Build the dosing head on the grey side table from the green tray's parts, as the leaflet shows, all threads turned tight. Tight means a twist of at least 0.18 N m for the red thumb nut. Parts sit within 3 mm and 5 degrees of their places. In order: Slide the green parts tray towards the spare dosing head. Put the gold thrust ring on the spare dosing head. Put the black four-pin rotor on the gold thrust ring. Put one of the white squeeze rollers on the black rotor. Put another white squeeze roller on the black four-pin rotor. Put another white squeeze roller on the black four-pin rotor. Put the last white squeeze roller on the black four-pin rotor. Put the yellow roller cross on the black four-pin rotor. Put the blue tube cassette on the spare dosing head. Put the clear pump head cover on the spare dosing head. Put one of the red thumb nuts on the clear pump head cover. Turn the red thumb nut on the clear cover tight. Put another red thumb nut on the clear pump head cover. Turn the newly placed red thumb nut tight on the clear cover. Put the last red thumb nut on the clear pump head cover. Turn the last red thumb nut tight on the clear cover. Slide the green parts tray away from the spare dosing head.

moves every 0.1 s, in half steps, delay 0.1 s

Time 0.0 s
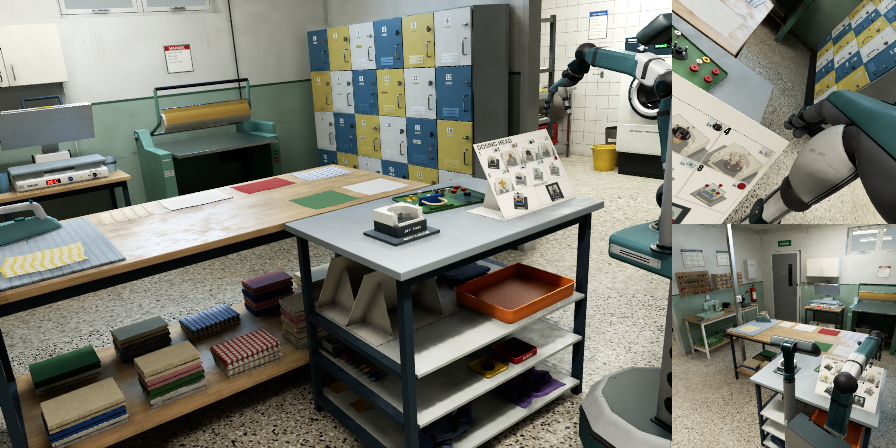C516 R706564793499600500462500593096t515488623i521606624m504606625e754539689

hold
R500496500
R500486500e500486500
R500474500e500472500
R500460500e500460500
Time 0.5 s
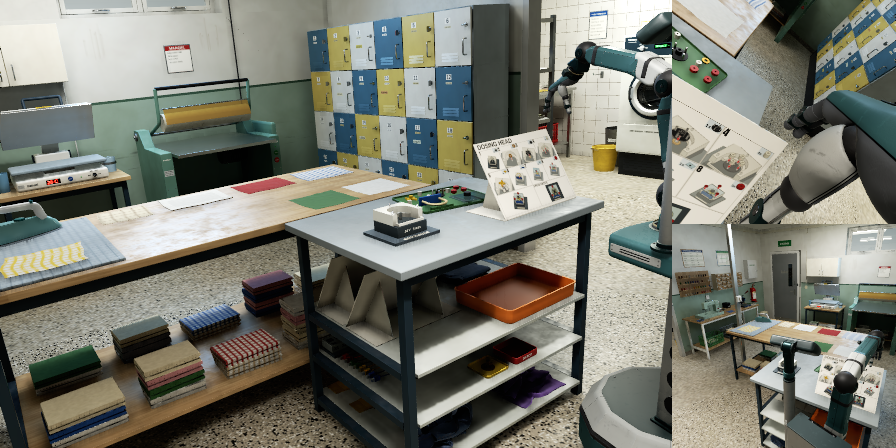C516 R706562793499600500462500593096t515488623i521606624m504606625e753538690

R500450500e500458502
R500446500e498456502
R500450500e500456502
R500456500e500456500
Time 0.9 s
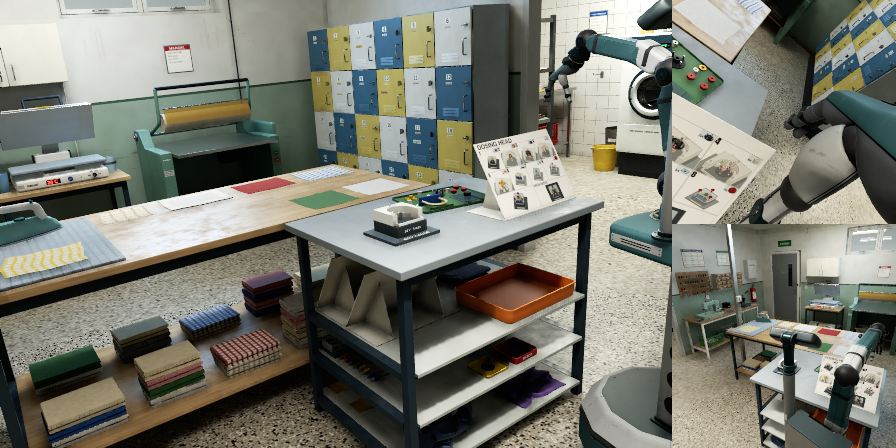C516 R706552793499600500462500593096t515488623i521606624m504606625e753529690

R500456500e500456500
R500456500e500456500
R500456500e500456500
R500458500e500456500
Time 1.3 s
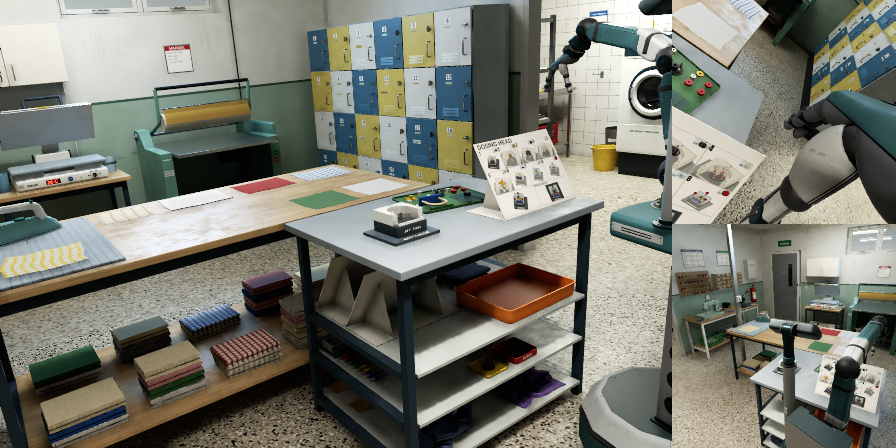C516 R706543793499600500462500593096t515488623i521606624m504606625e753520690

R500460500e500456498
R500458500e500456500
R502456500e500456500
R502456500e500456500
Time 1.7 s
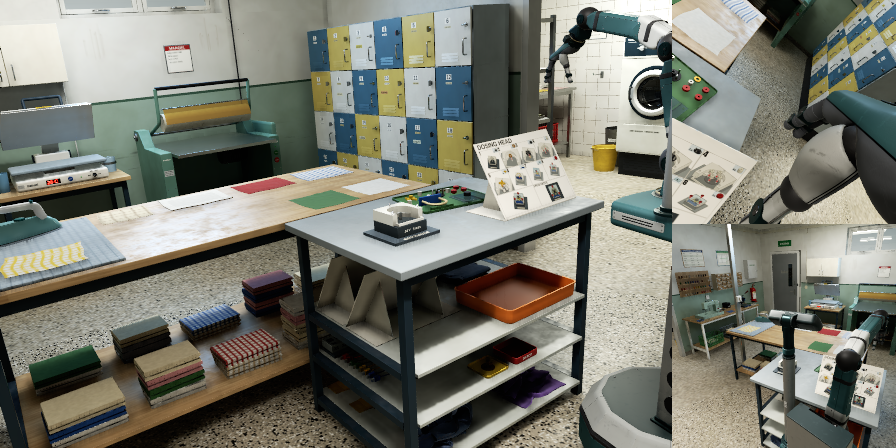C516 R706534793499600500462500593096t515488623i521606624m504606625e753511690

R500458500e500456500
R500468500e502456498
R500480500e502468496
hold
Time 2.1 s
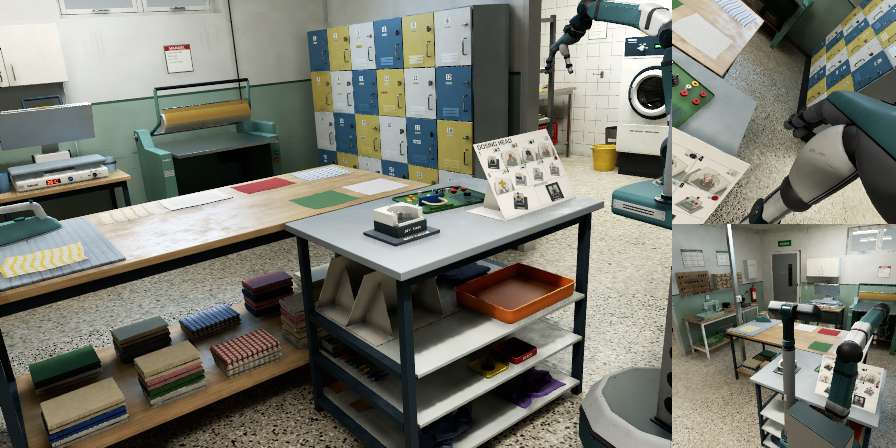C516 R706526793499600500462500593096t515488623i521606624m504606625e753502690

hold
hold
hold
hold
B500500502
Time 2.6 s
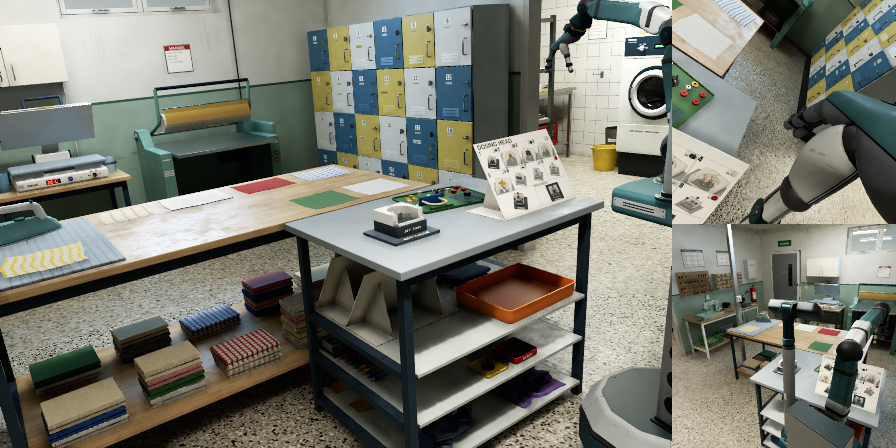C516 R706526793499600500462500593096t515488623i521606624m504606625e754500689

B500500507
B500500513
B500500520
B500500525
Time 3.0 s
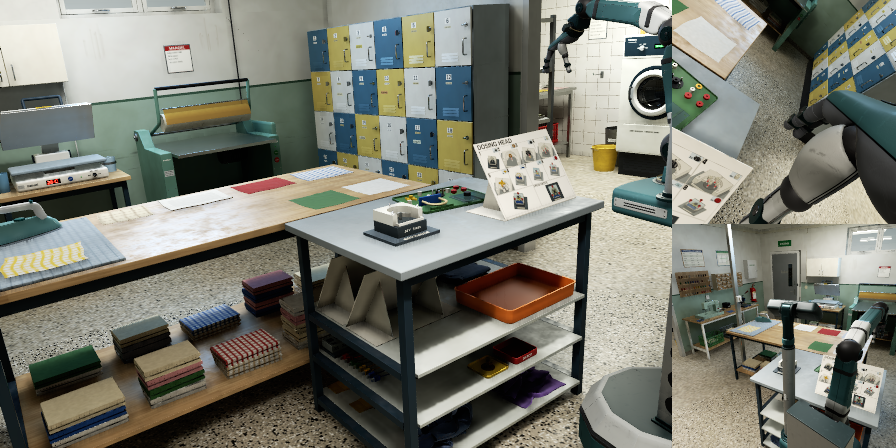C516 R703526791499600500460500592096t515488623i521606624m504606625e753500689

R498500500 B500500531
B500500537
B500500543
B500500547
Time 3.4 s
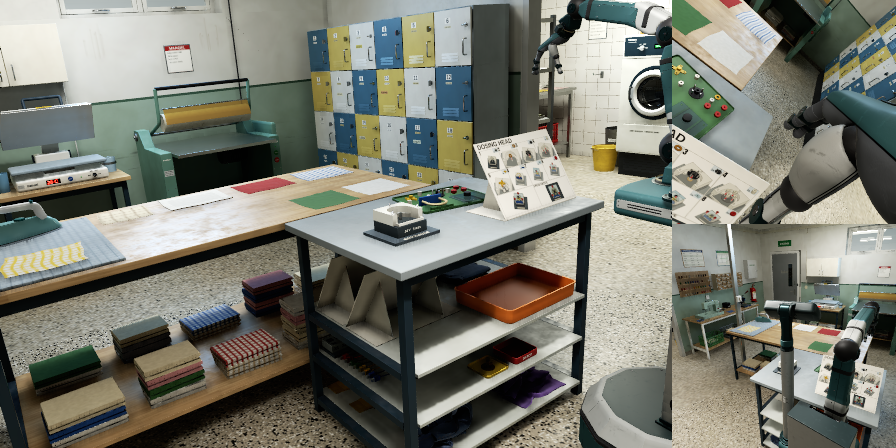C516 R691526785499600499451500587096t515488623i521606624m504606625e751500688

B500500552
B500500557
B500500562
B500500566
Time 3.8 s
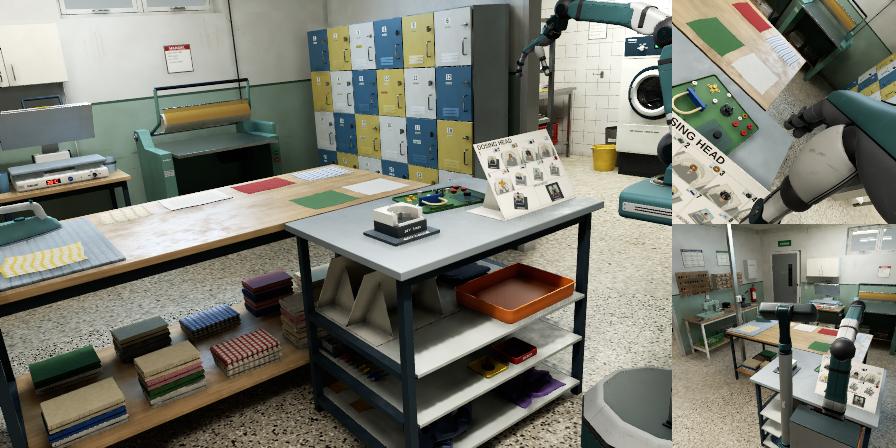C516 R673526772499600499439500579096t515488623i521606624m504606625e747500686

R500498498 B500500570
B500500574
B500500577
B500500580
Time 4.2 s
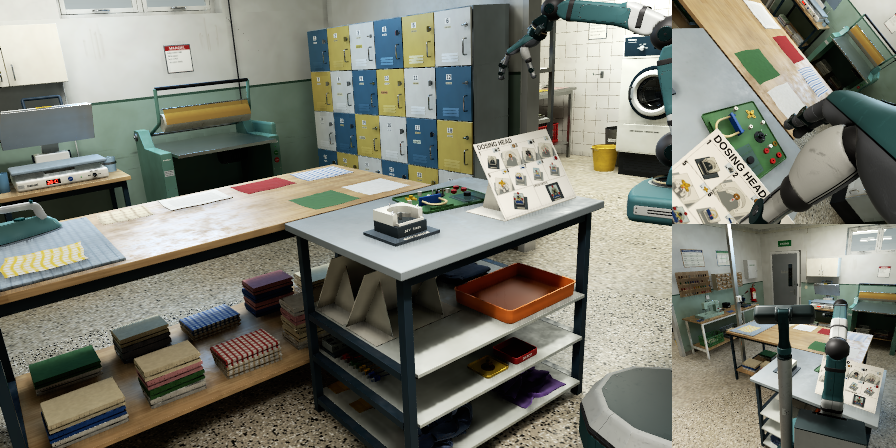C516 R653526751499600499424500565096t515488623i521606624m504606625e744500682

B500500583
B500500585
R498500498 B500500587
B500500589
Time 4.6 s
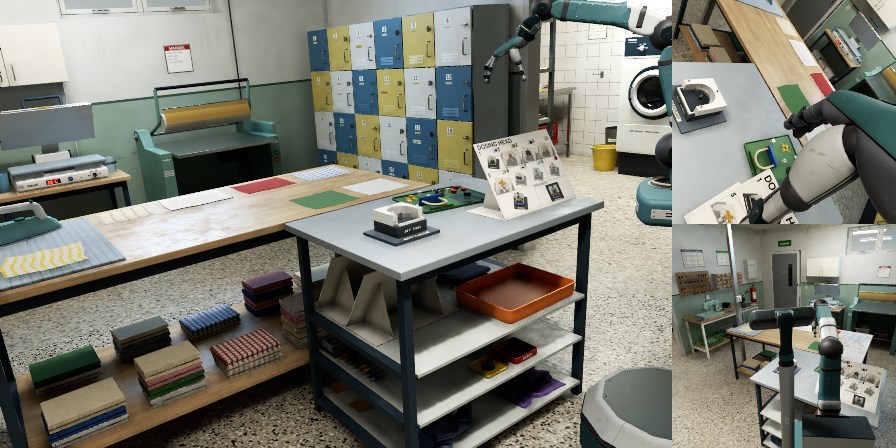C516 R635526722500600499410500545096t515488623i521606624m504606625e740500677

B500500590
B500500590
B500500591
B500500591
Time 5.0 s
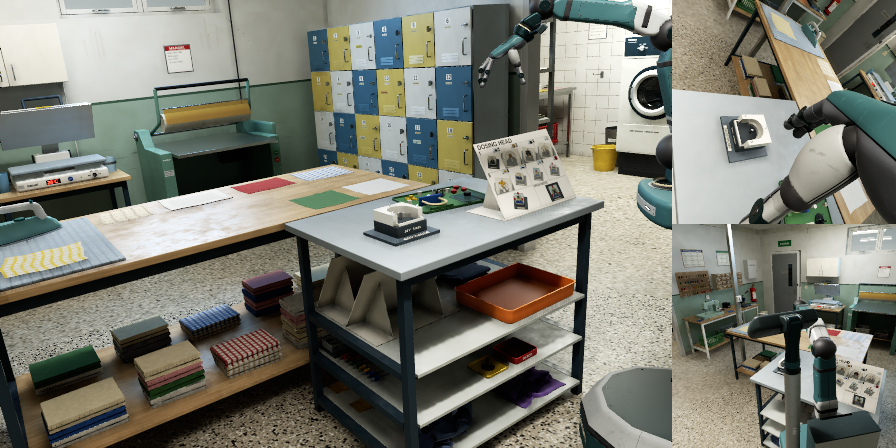C516 R625526687500600499402500520096t515488623i521606624m504606625e737500670

B500500590
B500500588
B500500588
B500500586
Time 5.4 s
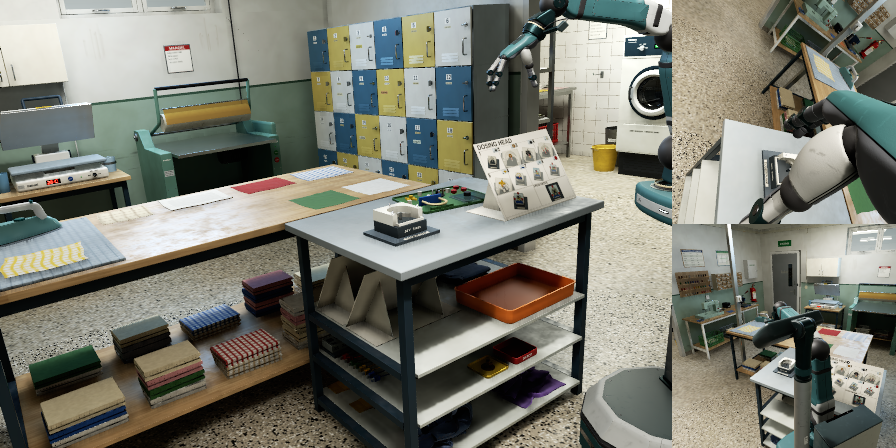C516 R623526650500600499400500494096t515488623i521606624m504606625e736500663

B500500584
B500500580
R500500502 B500500578
B500500574
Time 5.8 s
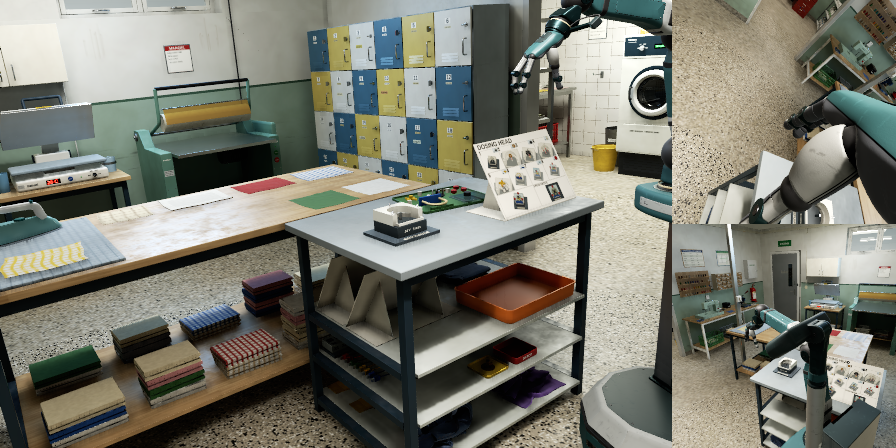C516 R631526617500600499404500471096t515488623i521606624m504606625e737500657

B500500571
B500500566
B500500562
B500500557
